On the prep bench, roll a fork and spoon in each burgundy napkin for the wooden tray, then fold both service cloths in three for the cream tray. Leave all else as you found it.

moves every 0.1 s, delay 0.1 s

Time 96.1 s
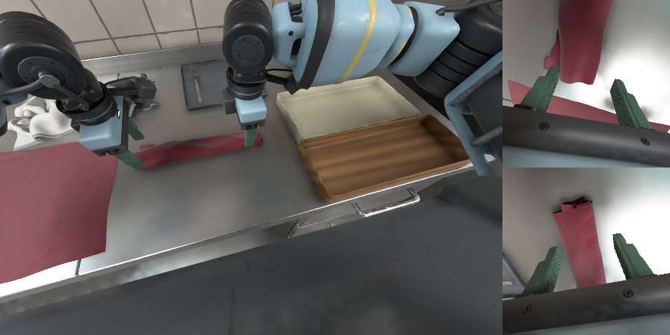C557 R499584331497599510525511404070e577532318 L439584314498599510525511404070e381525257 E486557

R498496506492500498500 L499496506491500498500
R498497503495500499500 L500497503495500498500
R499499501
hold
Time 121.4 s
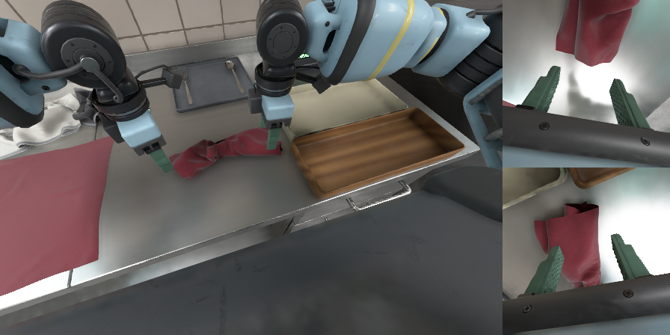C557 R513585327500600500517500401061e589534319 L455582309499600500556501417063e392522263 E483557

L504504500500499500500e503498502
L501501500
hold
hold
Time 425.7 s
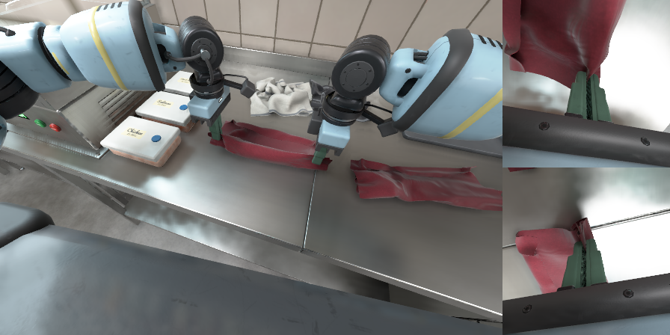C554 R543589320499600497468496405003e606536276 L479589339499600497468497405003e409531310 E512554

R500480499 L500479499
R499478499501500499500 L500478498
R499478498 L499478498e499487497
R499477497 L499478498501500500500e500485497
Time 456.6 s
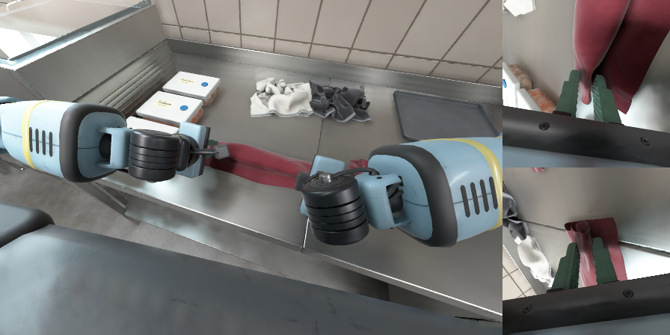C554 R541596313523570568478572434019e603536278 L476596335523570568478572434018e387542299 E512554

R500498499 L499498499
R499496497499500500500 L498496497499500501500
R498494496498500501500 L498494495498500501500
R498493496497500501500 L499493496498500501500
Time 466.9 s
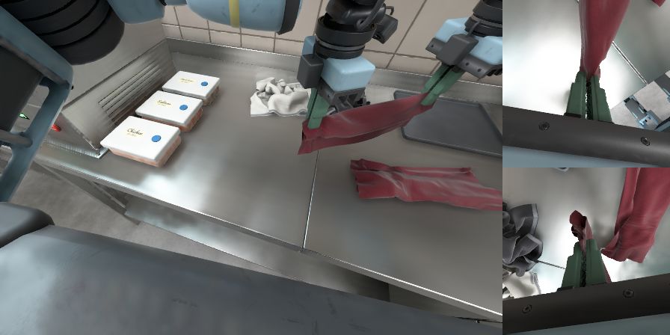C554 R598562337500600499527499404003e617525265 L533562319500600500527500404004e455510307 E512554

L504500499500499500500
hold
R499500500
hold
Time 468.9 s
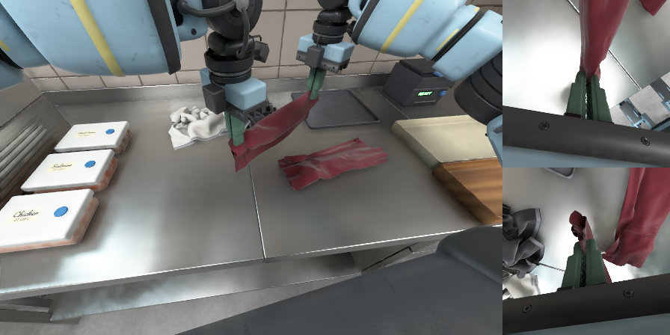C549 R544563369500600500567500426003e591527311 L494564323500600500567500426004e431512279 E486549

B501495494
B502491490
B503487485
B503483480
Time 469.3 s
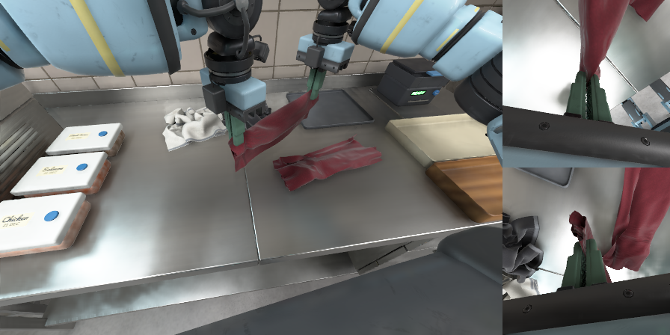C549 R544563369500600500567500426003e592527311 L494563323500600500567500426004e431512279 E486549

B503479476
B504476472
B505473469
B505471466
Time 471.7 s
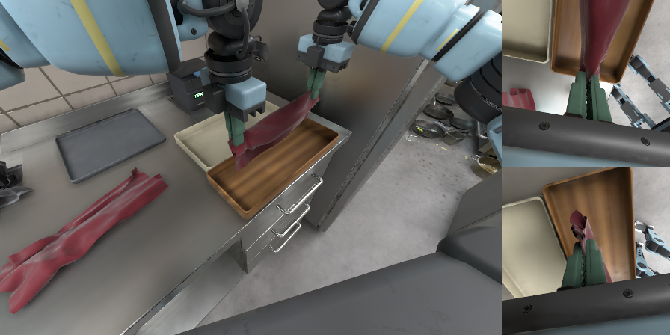C549 R544563369500600500567500426003e590527311 L494564323500600500567500426004e430512279 E486549

hold
hold
hold
hold
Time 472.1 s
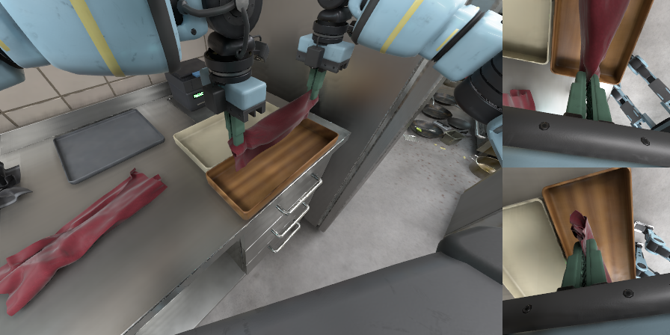C549 R544563369500600500567500426003e591527311 L494564323500600500567500426004e431512279 E486549

hold
hold
hold
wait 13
Le500504502
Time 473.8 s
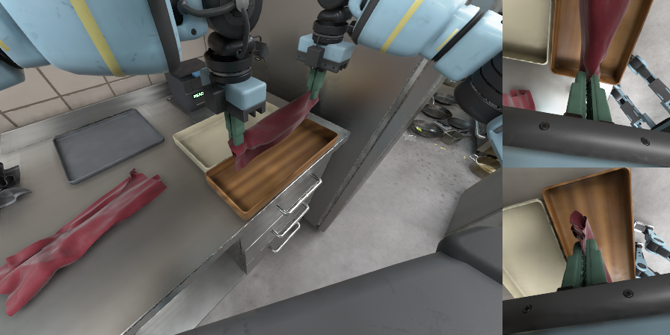C549 R544563369500600500567500426003e591527311 L494564323500600500567500426004e431512279 E486549

Le498512504
Le497519506
L499500500e499520507
Le500519506
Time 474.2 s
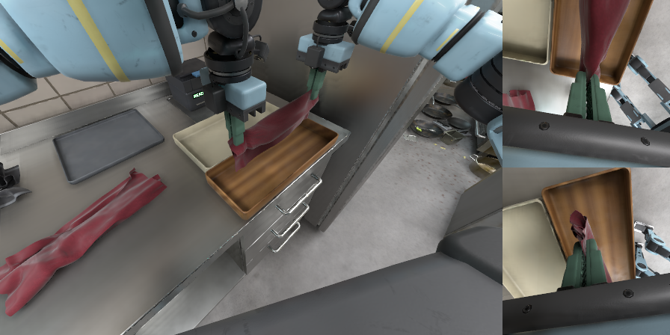C549 R544563369500600500567500426003e591527311 L494563323500600500567500426004e430517281 E486549

R501503499 L501503499
R503505497 L503505497
R504507496 L505507496
R504508497 L505508496500499500500
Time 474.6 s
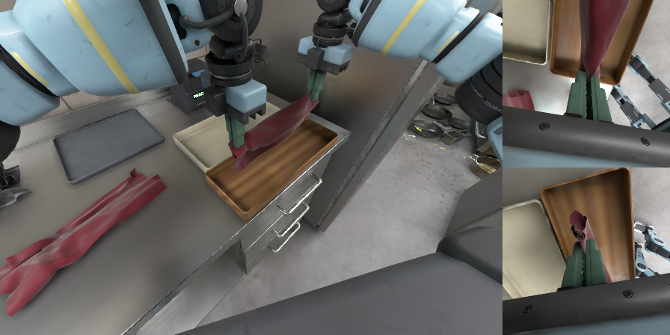C549 R544565368500600500567499426003e592528311 L495565323500600500567500426004e430522282 E486549

R503509498 L504509497
R503510498500499500500 L503510498
R503510499 L502511498
R502510499 L502511499
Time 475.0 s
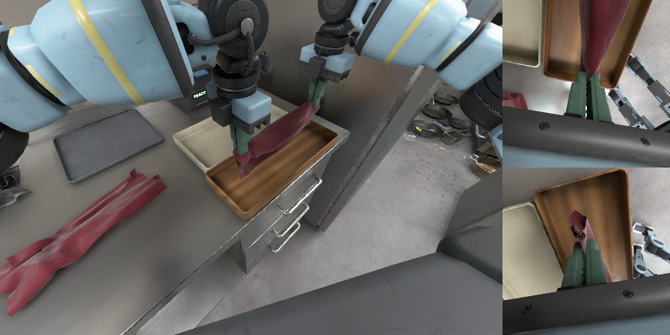C549 R546569367500600500568500426003e595530310 L497569321500600500568500427004e430524283 E486549

R501511499 L501511499
R500512500 L501511499
R498512502 L498512502
R496512504 L496512505
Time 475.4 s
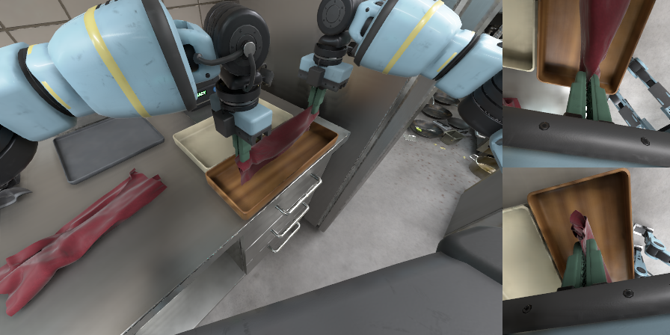C549 R546573367500600500568500427003e596533310 L497573321500600500568500427004e430527283 E486549

R493513507 L493512507
R491513510 L491512509
R490512512501500500500 L489512511
R489512512501500501500 L489512512501500501500
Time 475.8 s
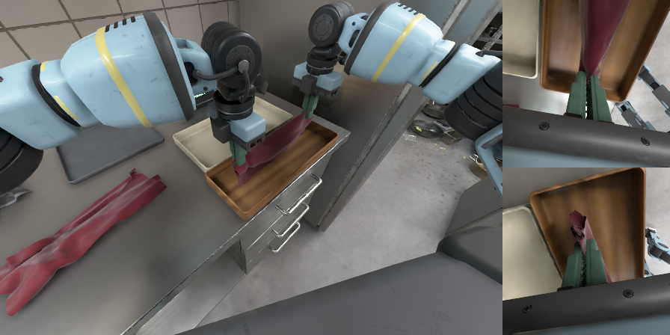C549 R544579369500600499568499427003e593535312 L495579323500600500568500427004e428530284 E486549

R488513512503500503500 L489513512503500503500
R488512513505500504500 L488513513505500504500
R490510511506500506500e502504500 L490511511506500505500
R493509507507500507500 L493509507507500507500
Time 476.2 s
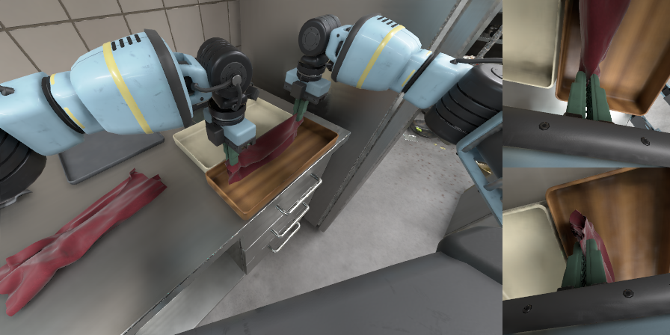C549 R539584374498600503568504427003e588538313 L490584329497600503568504427004e427532284 E486549

R498506503510500509500 L498506502510500509500
R502504498512500511500 L502504498512500511500
R506503495513500513500 L506503495513500512500
R507503493513500514500 L507502493514500513500
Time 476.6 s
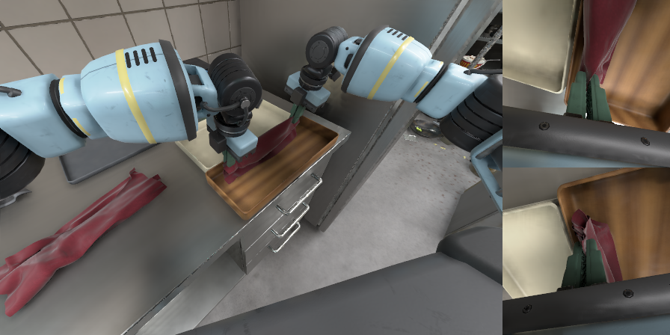C549 R537588377484597518566524429003e598541310 L488588331484597518566524429004e429530284 E486549

R507504493512500512500 L507503493513500512500
R506504493511500511500 L507505493511500511500
R506506492510500510500 L507507493509499510500
R507507492509500509500 L507507492509499508500
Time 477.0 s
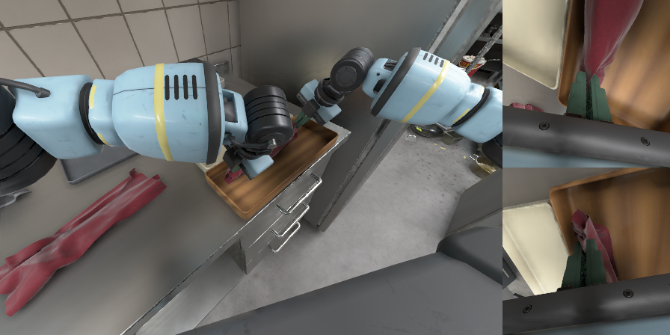C549 R540590374467587536560548436003e614546302 L491590328467587536559549436004e437527284 E486549

R507506493507500507500 L507506492508500507500
R506506494506500505500 L506506494506500506500
R505506495505500504500 L505506495504500504500
R504506495503500504500 L504506495503500503500
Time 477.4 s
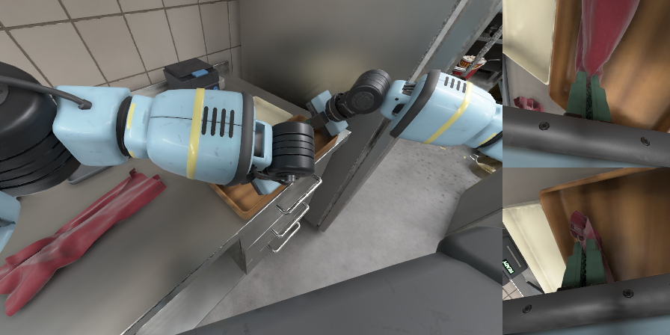C549 R543592371459579545554561442003e623550294 L493592325458579545554562442004e445527284 E486549

R504505496502500503500 L503505496502500503500
R504505496502500502500 L503505496502500502500
L502503498
L501501499
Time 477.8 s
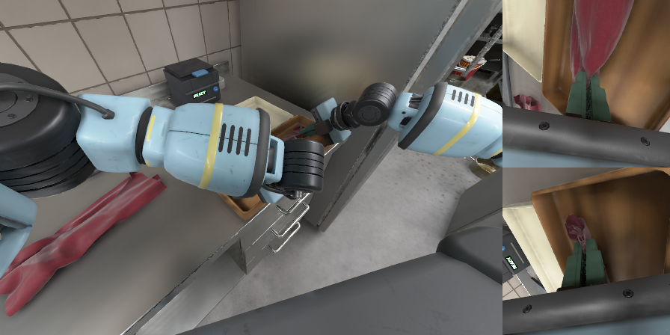C549 R545595369455575549551567445003e626551290 L495595323454574549551567446004e448528285 E486549

R500500500
hold
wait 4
R500500500500500500510 L500500500500500500510
R500500500500500500506 L500500500500500500506
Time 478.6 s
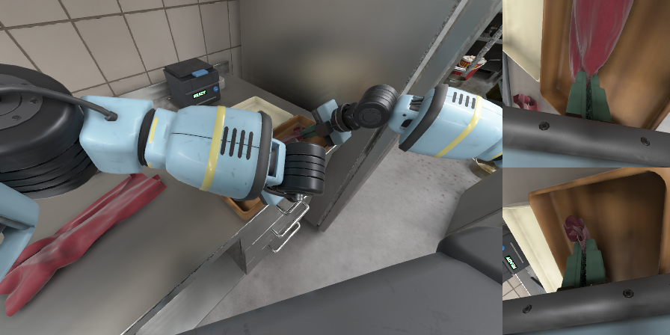C549 R545595368455574549551567446003e627551290 L496595323454574549551567446004e449528285 E486549

hold
L500500500500500500497
hold
L500500500500500500505
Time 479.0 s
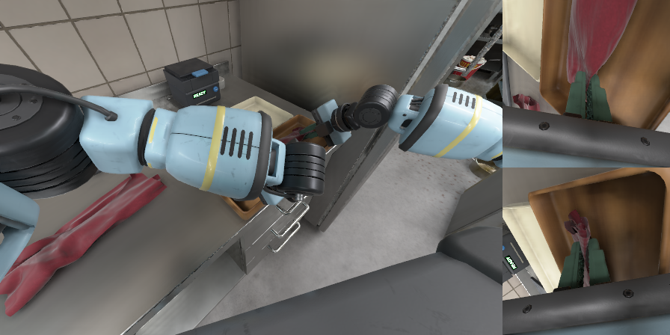C549 R545595368455574549551567446008e627551290 L495595323454574549551567446004e449528285 E486549

hold
hold
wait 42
R500500500500500500506 L500500500500500500505
hold
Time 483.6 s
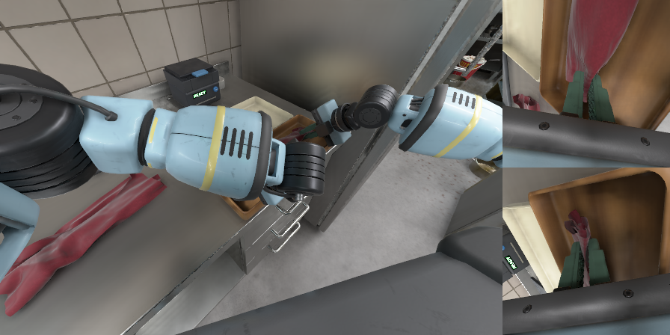C549 R545595368455574549551567446008e627551290 L495595323454574549551567446009e449528285 E486549

hold
hold
hold
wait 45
R500500500500500500505 L500500500500500500506
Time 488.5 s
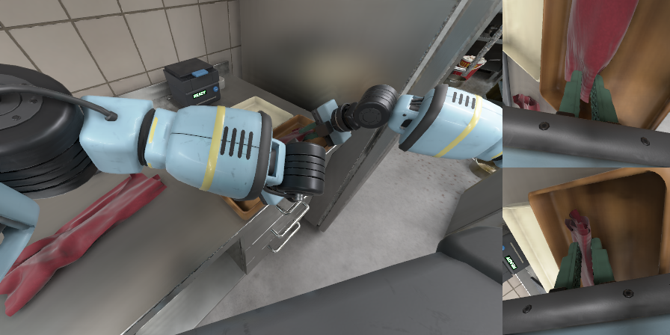C549 R545595368455574549551567446014e627551290 L495595323454574549551567446014e449528285 E486549

hold
R500499500
hold
L500499500
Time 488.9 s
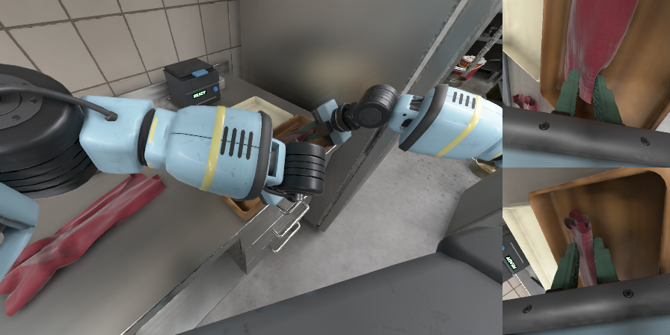C549 R545595368455574549551567446019e627551290 L495595323454574549551567446020e448528285 E486549

hold
R501499500 L501499499
R502497498499500499500 L502497498499500500500
R503494496 L504494497498500499500
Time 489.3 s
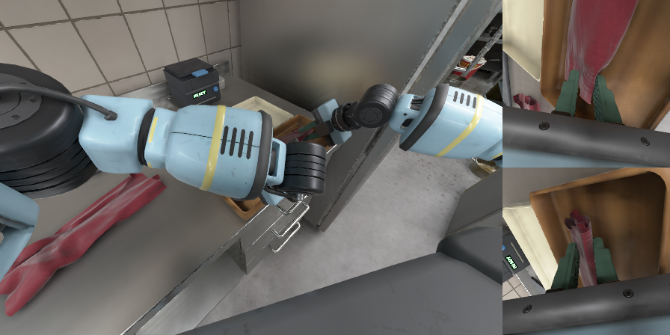C549 R545595368455575549551566445019e627551290 L496595322454574549551567446020e449528284 E486549

R504492496498500498500e502491499 L504491496498500498500
R504490496497500498503e501490500 L503490496498500498503
R503488497497500498500e499495501 L502489496498500498500
R502488496496500496506e496496504 L501487497496500496506
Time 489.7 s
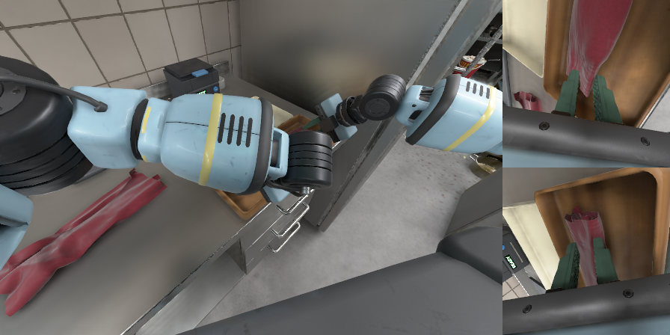C549 R547591367457577547552564444019e628548289 L497592321456577547552564444020e448527284 E486549

R500487496493500492500e490492511 L499486496492500492500
R497486495490500490503e485489516 L495485495490500490503
R495484494488500489500 L490484493489500489500
R494483493488500489503 L487483491488500489503
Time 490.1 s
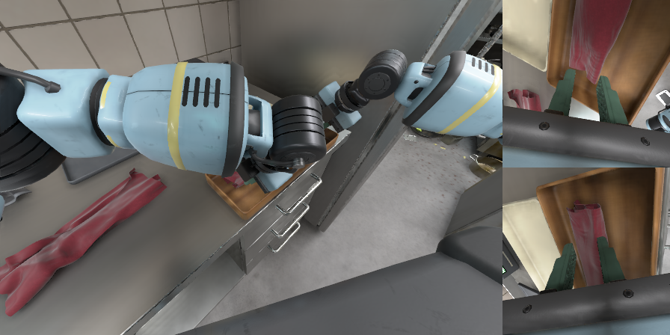C549 R546585364467587536559549436028e624545293 L496584318466587536559550437029e441524284 E486549

R492482492489500489500 L484482490488500490500
R490483492489500489503 L482482489489500490503
R489483493490500490500 L480483490491500491500
R488483493491500492500 L480484491491500492500
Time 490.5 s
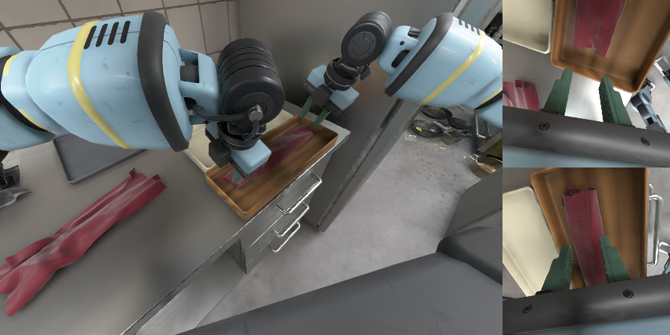C549 R543578361480595522565530430034e613539302 L490577314479595522565530430035e427524282 E486549

R489485493493500493500 L482485492492500493500
R492489495495500494500 L486489494494500495500
R496494498497500497500 L493495497
hold
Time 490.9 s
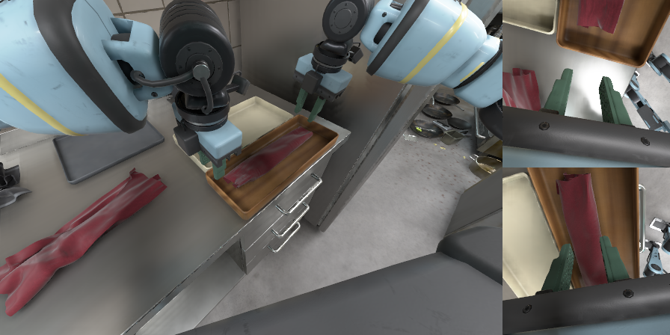C549 R538571359491599511567514428034e604534307 L482571311490599511568514428035e415524279 E486549

L501500500500500500500
hold
R498501500500501500500 L498500500500501500500
R495501500500505500500 L495501501499505500500
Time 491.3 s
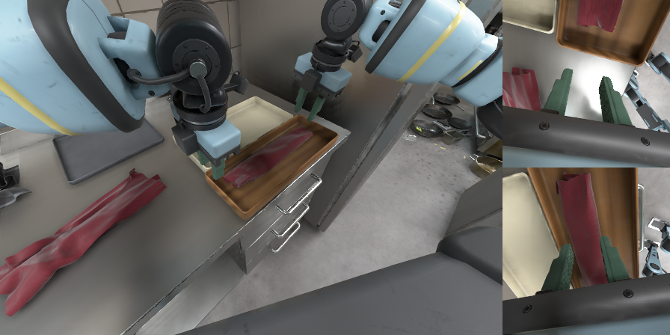C549 R538571359491599510567514427034e603533307 L482571311491599511567514427035e415524278 E486549

R493502499499508500500 L493502502499508500500
R491503499499510500500 L492502503499510500500
R490503499499511500500 L491502503499511500500
R490502499499512501500e491496504 L489502502499512501500
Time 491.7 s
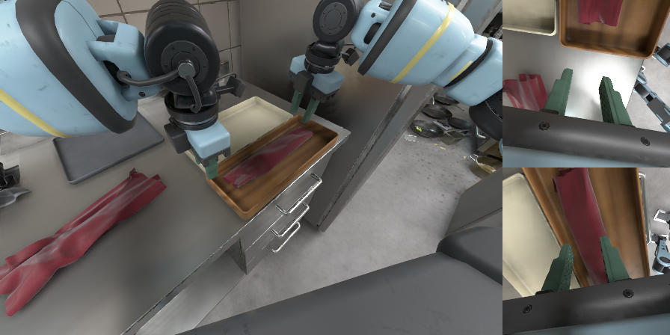C549 R535572358492599511557513419034e601534309 L479571312492599510557513419035e412525278 E486549

R489503498498513501500 L488503502499514501500
R488503498499514500500 L488503503499514500500
R486503498499515500500 L488503503499515500500
R486503498498516501500 L487503503499516500500
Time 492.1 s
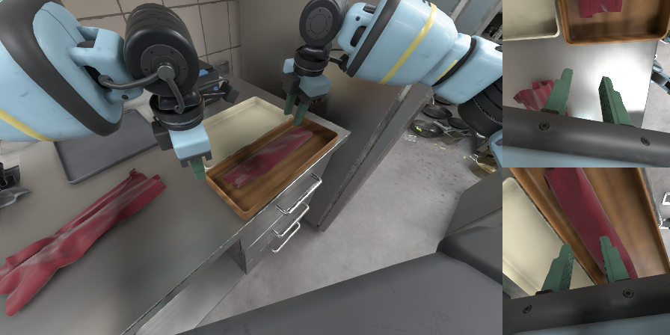C549 R530573358494599510539512409034e597533310 L474573313493599510539512409035e408527276 E486549

R486503498498516501500 L486503504499516500500
R485503498498517500500 L486504504499516501500
R485504498498517500500 L485504503498517501500
R485504498499517500500 L484504503498518500500
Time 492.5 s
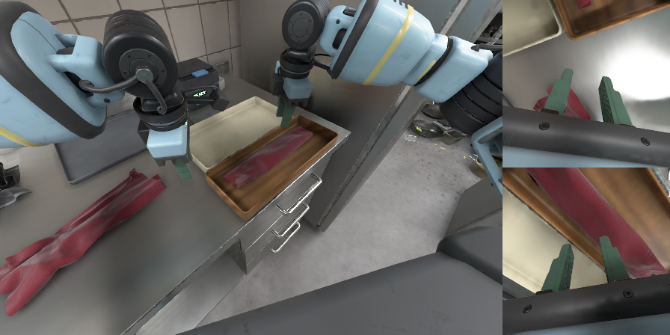C549 R523574357496600509514509401034e591533312 L468574314495599510514510402035e403529274 E486549

R484504498499518500500e486496503 L485503504498518500500
R484504498498518501500 L485503503499518501500
R484503498498518501500 L485504503499518501500
R484504498498518500500 L484505503498518500500
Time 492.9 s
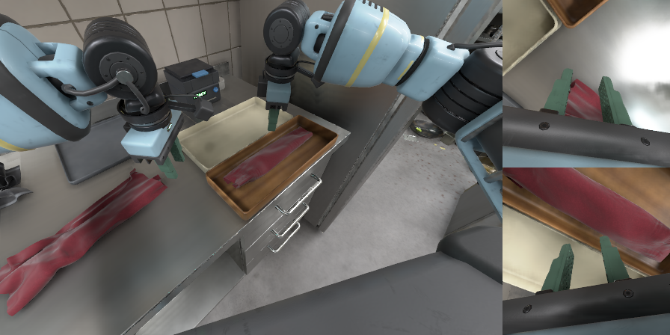C549 R516577356498600508487507401034e584533314 L461576316497600508486508401035e398532271 E486549

R484504498498518500500 L484503504498518500500
R484504497498518501500 L484503504499518500500
R484503497499518501500 L485504503499518501500
R485503498499518500500 L485504503498518501500
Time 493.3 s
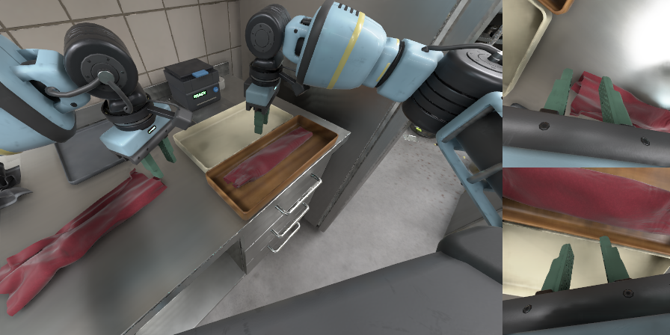C549 R509578355499600506460505409034e577533315 L454578318499600506460505409035e393534268 E486549

R485504498498517500500 L485503503498518501500
R485504498498517501500 L485503503499517500500
R485503498499516501500e486499501 L486503503499516500497
R486503498499515500500e486497500 L487503503498515500497e495500496
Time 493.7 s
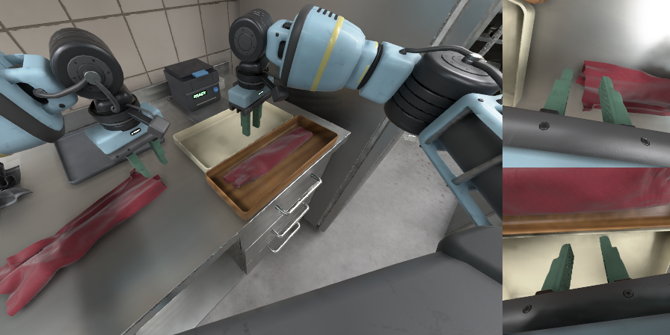C549 R502580354500600504437503423034e570534316 L447579319500600504437503423035e390536266 E486549

R487502498498515500500 L488503503498514501500
R488502498498514500500 L488502503499514501500
R489504498499513500500 L489503502499513500500
R489502499499512501500 L490502502499512500500
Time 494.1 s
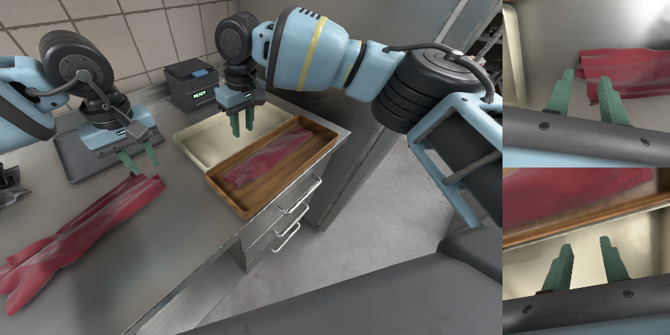C549 R497581353501600501421501439034e564533316 L442580320500600502421501439032e388536265 E486549

R490501499499510501497 L491502502499511500500
R491502499499509500500 L492502502499510500500
R493502499500508500500 L493502501500507500500
R497501499500504500500 L496501500500503500500
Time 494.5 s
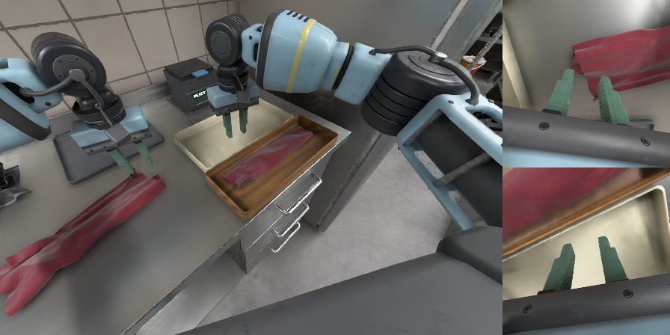C549 R492581353500600500412500452031e560534316 L438581321500600500412500452032e387537263 E486549

hold
R500500500
hold
hold
hold
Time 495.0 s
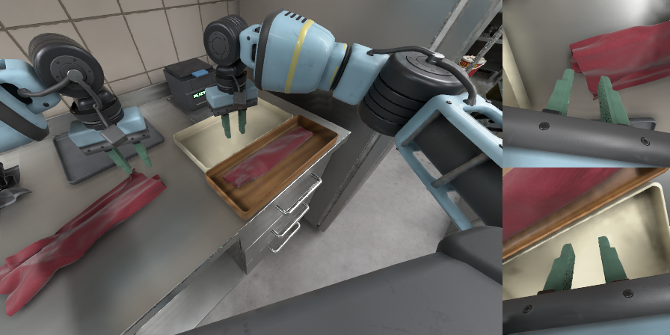C549 R492581353500600500411500454031e559534316 L437581321500600500412500453032e387537263 E486549

E505501
E525505
E553511
E572515
E571514
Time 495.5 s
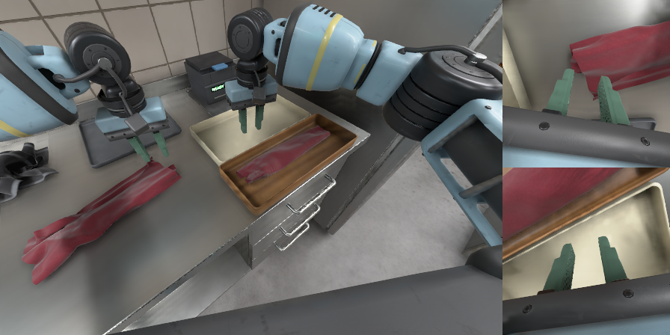C550 R508581353500600500406500466031e570534308 L450581329500600500406500466032e392537278 E493550

E548509
hold
hold
hold
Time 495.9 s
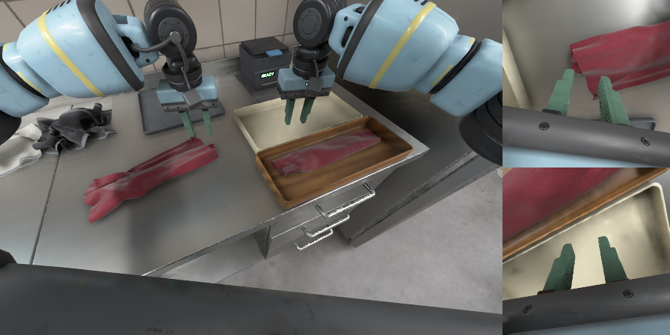C553 R533580350500600500401500486031e584533293 L471580338500600500401500486032e404536300 E505553

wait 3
B500500501
B500500508
B501500520
B501500534
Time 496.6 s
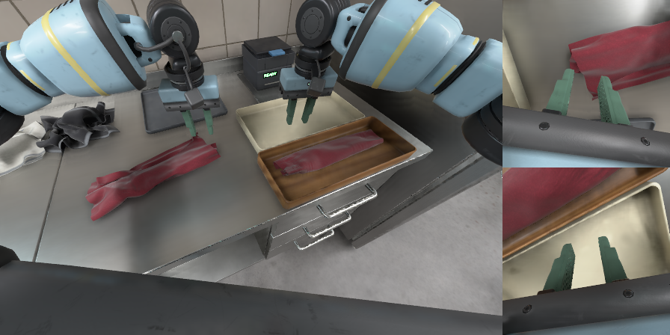C553 R534580350500600500401500486031e584533292 L471580338500600500401500486032e404536301 E506553

B501500547
B501500558
L500500500 B502500566
B502500570
